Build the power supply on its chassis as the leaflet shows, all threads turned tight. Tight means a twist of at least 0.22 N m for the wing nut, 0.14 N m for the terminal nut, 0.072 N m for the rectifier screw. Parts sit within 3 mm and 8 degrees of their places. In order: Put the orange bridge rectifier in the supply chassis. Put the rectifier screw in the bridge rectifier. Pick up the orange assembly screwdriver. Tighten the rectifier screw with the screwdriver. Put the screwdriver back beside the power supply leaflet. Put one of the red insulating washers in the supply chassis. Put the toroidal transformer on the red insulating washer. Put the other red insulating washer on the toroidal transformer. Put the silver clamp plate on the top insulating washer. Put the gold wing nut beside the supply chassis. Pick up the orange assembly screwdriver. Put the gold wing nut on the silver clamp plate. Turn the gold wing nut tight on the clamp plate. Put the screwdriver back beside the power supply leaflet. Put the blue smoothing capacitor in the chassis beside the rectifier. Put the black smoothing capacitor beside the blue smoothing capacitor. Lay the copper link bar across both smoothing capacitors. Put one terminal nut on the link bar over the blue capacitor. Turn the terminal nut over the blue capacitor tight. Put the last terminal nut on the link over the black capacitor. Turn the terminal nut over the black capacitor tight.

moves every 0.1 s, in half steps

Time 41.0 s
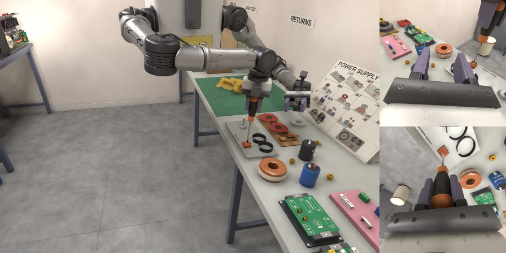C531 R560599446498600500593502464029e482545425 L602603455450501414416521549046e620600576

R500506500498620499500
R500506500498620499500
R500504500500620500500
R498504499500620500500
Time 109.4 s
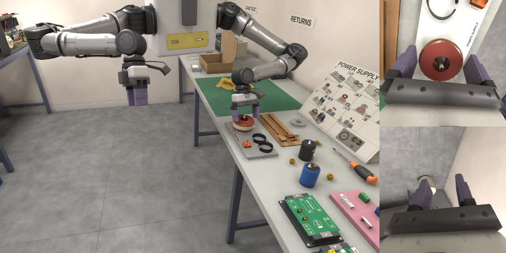C531 R462582418507591460555463425046e381543460 L564629477512592463405500470090e627577539

hold
hold
hold
L508478502500498500460
L520456505502496501460
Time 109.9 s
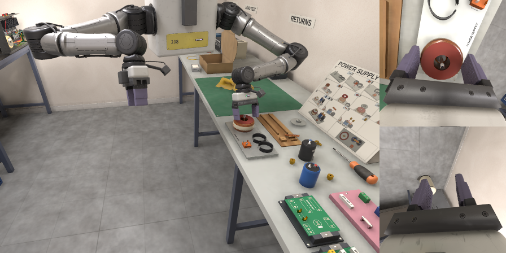C531 R462582418507591460555463425046e381543460 L565626478512592463405500469076e627577539

L556448513500490500460e537456535
L589456522500484500500e546448562
L612470530500480500500e550446586
L620482532502478501500
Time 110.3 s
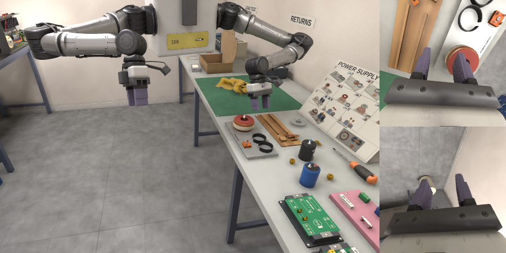C531 R462582418507591460555463426046e381543460 L583618482516592465409500458041e636567550

L622492531500474500500
L622498531500472500500
L622504533499472497500
L622510533499474497500
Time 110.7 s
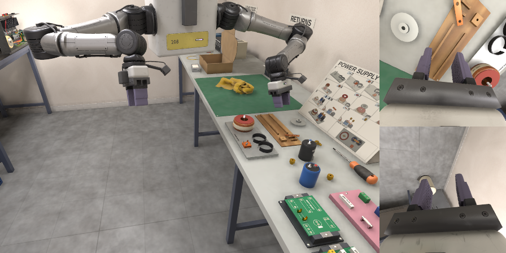C531 R462582418507591460555463425046e381543460 L609618489523592468419500442040e641559568

L621524530498476499500e508468563
L613536529498478499500
L585544522499484497500
L552550516499488497500
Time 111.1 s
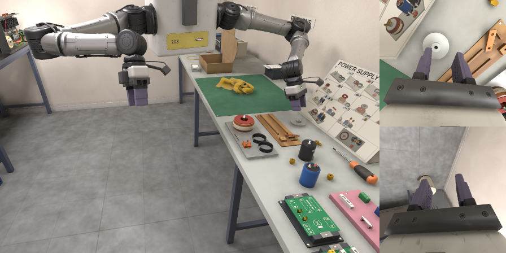C531 R462582418507591460555463425046e381543460 L629625494528592471428500431040e643555579

L525544507
L512534503500496500500
L503518499
hold
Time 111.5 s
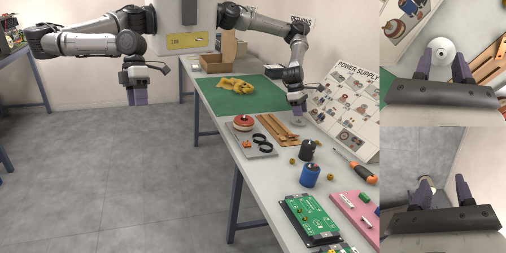C531 R462582418507591460555463425046e381543460 L632631494529591472429500429040e642557579

hold
hold
hold
L507520494
L513542491
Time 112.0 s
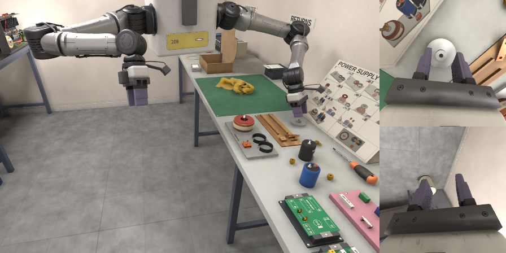C531 R462582418507591460555463425046e381543460 L633634494529591472429500429040e642558579

L512546488
L509534491
L507516494
L503506499
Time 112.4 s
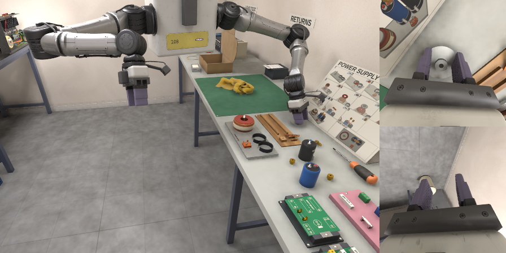C531 R462582418507591460555463425046e381543460 L634640492529591472429500429040e641561576

hold
L498500499500500500475
hold
hold
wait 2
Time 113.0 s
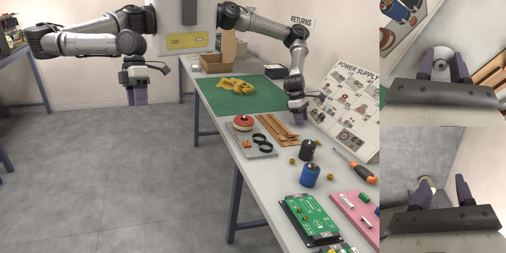C531 R462582418507591460555463425046e381543460 L634640492529591472429500429029e641561576

hold
hold
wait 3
L498482499
L492462498500502500500
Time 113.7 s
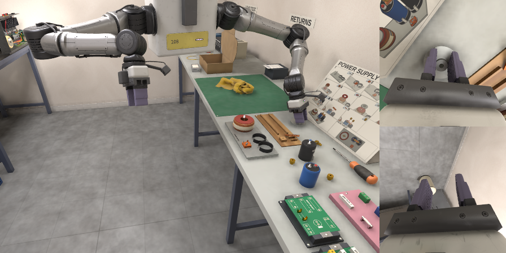C531 R462582418507591460555463425046e381543460 L634639492529592472429500429024e641561576

L468440492500508500500
L438432486500514500500e506480492
L406438480502518501500
L388450474502522501500
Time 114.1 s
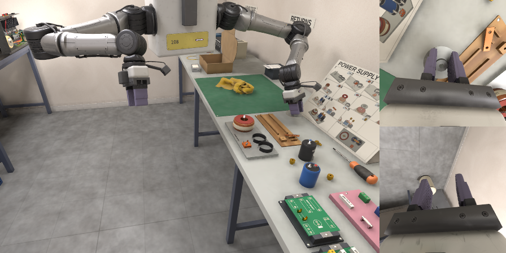C531 R462582418507591460555463425046e381543460 L622626490526592469424500435024e642558574

L379462472501526503500
L376470473499528502500
L376476473500528500500e485524424
L374480472500528500500e480526415
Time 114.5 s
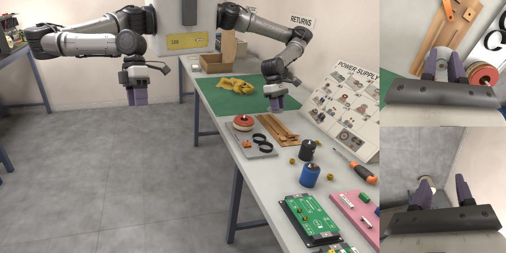C531 R462582418507591460555463425046e381543460 L597620484520592465413500451024e640563562

L374480472500526500500e472530409
L378484473500524500500e466532409
L396488477498518499500e463530419
L418494481497512501500e466524436
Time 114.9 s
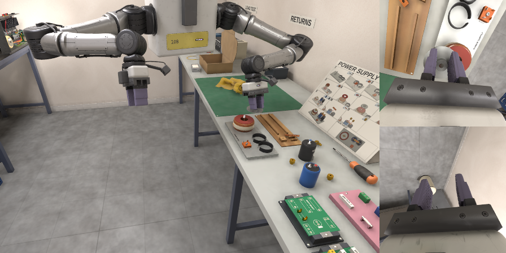C531 R462582418507591460555463425046e381543460 L573616479514591462406500466024e633569544

L445502490499508502500e474518457
L463506494e481514471
L482506496
hold
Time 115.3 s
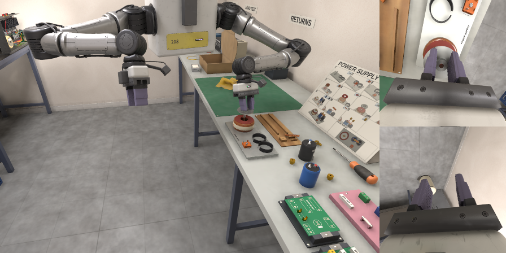C531 R462582418507591460555463425046e381543460 L564617477512591461405500470024e629572537

hold
hold
hold
hold
hold
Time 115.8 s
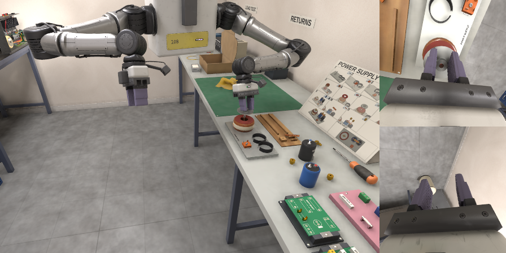C531 R462582418507591460555463425046e381543460 L564617477512591461405500470024e629572537

L501516498
L501534498
L500542500
L500536500
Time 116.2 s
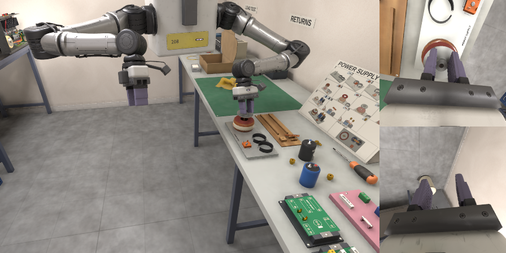C531 R463582418507591460555463426046e381543460 L564620477512591461405499470024e628574537

L500544500501500498500
L498550504501500498500
L498532504500500500490
hold
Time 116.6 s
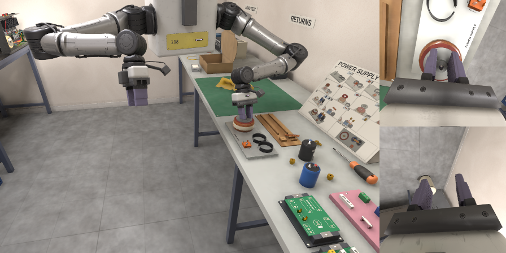C531 R462582418507591460555463425046e381543460 L564627477512591461405500470023e627577538

hold
hold
hold
hold
L500500500500500500510
L500500500500500500509
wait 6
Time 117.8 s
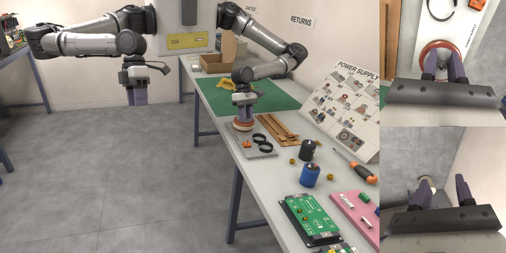C531 R462582418507591460555463425046e381543460 L564627477512591461405500470027e627577539

hold
hold
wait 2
L509482495502496501500
L522468491503486504522
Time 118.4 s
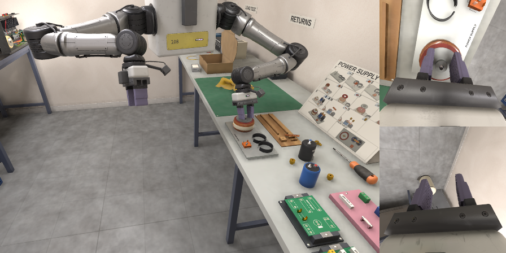C531 R462582418507591460555463425046e381543460 L565626477512592462405500469032e627576538

L556472475508462511500e514474502
L586488463515436516500e513478506
L601498455517416517500e504488500
L598502456517406515500e496498489
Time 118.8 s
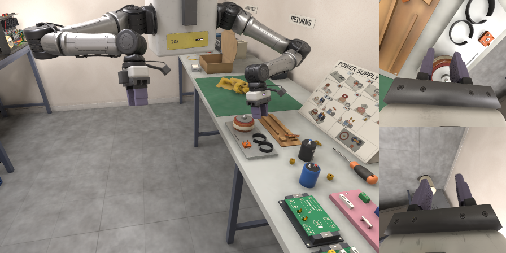C531 R462582418507591460555463426046e381543460 L580622470516596476425496434032e630572539

L593506462517400510500e490504480
L590504465518400504500e485504471
L585504465515400496500
L583504464513400491500
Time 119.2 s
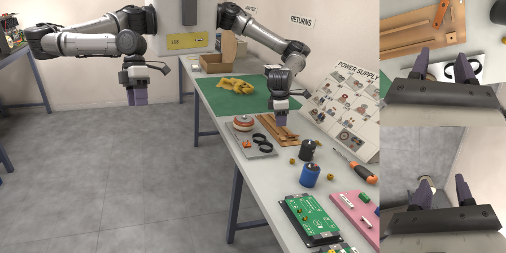C531 R462582418507591460555463425046e381543460 L598624462521598501487504401053e627573534

L585506465514400484500
L588508464515402478500
L587512461513410473500
L585514460510418469500
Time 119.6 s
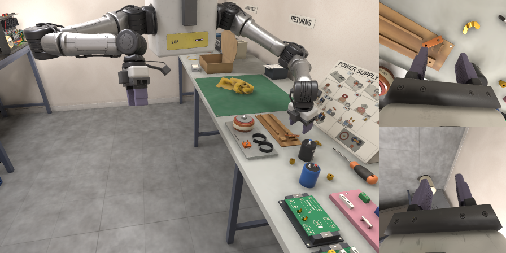C531 R462582418507591460555463425046e381543460 L616625455523593527554510417054e619573522

L579518464509430471500
L570522469505446476500
L548524478504466482500
L528524487502480486500
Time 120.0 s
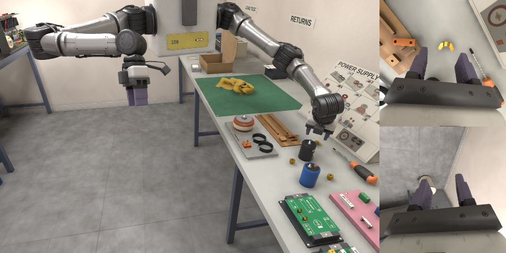C531 R462582418507591460555463425046e381543460 L630630449524588542584503446054e607571508

L512518493502492492500
L505508498500498496500
L503500499
hold
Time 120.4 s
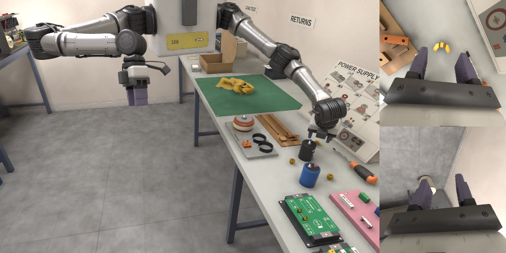C531 R462582418507591460555463426046e381543460 L631632448525587543586500450054e604571505

hold
hold
hold
L506516507500498500500
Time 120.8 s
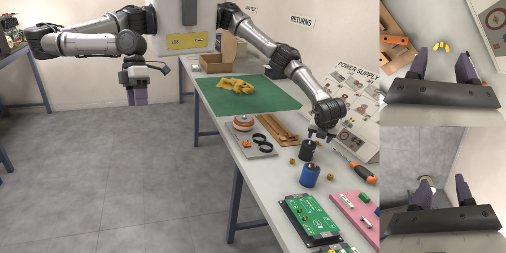C531 R462582418507591460555463425046e381543460 L632632448525587543586500449054e604571505

L508532515500496500500
L510540520
L509536519
L508530515
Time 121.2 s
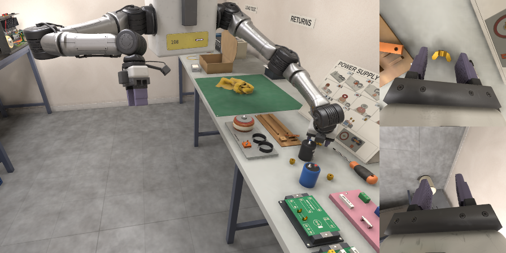C531 R462582418507591460555463425046e381543460 L633639452525586544587500451054e603574507

L506522510
L504512506
hold
hold
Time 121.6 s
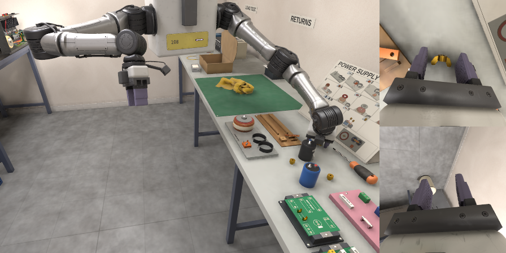C531 R462582418507591460555463425046e381543460 L634642453525587544587500451054e604575508

L500500500500500500480
hold
hold
hold
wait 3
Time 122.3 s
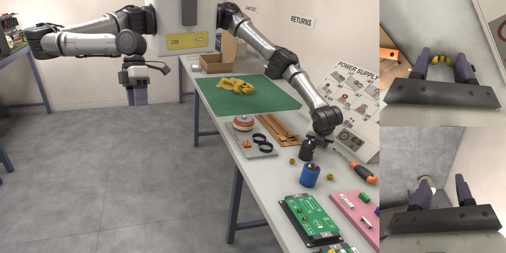C531 R462582418507591460555463425046e381543460 L634642453525587544587500451043e604575508

hold
L500500500500500500491
hold
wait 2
L497482501502504505500
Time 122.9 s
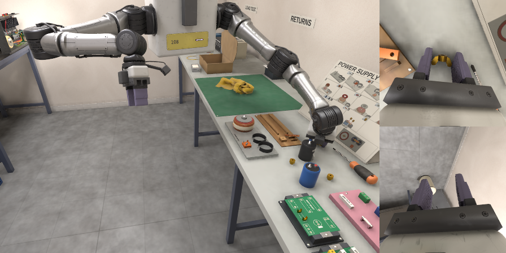C531 R462582418507591460555463425046e381543460 L634641453525587544587500451039e604575508

L488462503505508513500
L465446514509518528500
L436446527514530544500
L418456534517540559500e539492534
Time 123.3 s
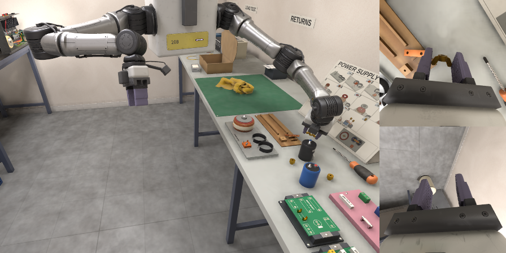C531 R462582418507591460555463425046e381543460 L625631456512587547575523438039e611574513

L411468533516544565500e532480522
L414476533512544570500e530470516
L418480534506542571500e529468514
L420484533502542572500e525466512
